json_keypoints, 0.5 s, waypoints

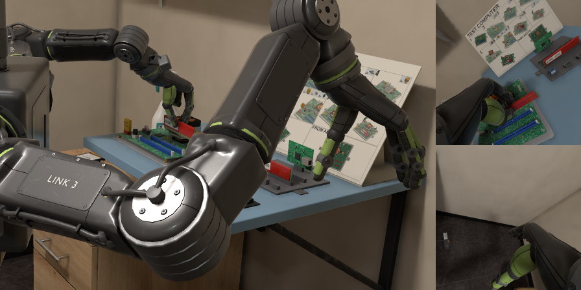R 538 -241 994, 0 0 -100, 100 0 0, 96, tips 15 -12 123, 21 106 124, 4 106 125, -13 107 122, -28 104 102. L 354 459 871, 10 6 -99, -85 -51 -12, 2, tips 16 -38 124, 24 -54 125, 7 -54 125, -10 -42 56, -22 -42 51. Base. Camera 232 -997 1253, 14 95 -28, 99 -13 7
{"right": {"points": [538.4, -240.9, 1113.7, 480.1, -241.0, 993.9, 596.1, -240.9, 993.6], "thumb": [15.0, -12.0, 123.1], "index": [21.1, 105.6, 124.2], "middle": [4.0, 106.3, 125.3], "ring": [-12.5, 106.7, 121.6], "little": [-28.1, 104.4, 102.2]}, "left": {"points": [342.2, 452.1, 989.7, 345.0, 454.0, 869.2, 363.6, 465.0, 871.8], "thumb": [15.7, -37.5, 123.9], "index": [24.0, -54.0, 125.4], "middle": [7.5, -54.5, 124.9], "ring": [-9.8, -42.4, 56.2], "little": [-22.1, -41.5, 51.1]}, "base": [0.0, 0.0, 0.000]}

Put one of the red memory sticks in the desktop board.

{"right": {"points": [537.6, -241.2, 1114.0, 479.3, -241.2, 994.2, 595.3, -241.2, 993.9]}, "left": {"points": [290.4, 476.2, 969.1, 293.4, 477.7, 848.7, 310.5, 487.7, 850.9], "thumb": [17.3, -54.8, 117.4], "index": [21.7, -44.6, 121.7], "middle": [5.8, -45.5, 120.4], "ring": [-9.9, -42.5, 56.1], "little": [-21.7, -41.6, 51.4]}}
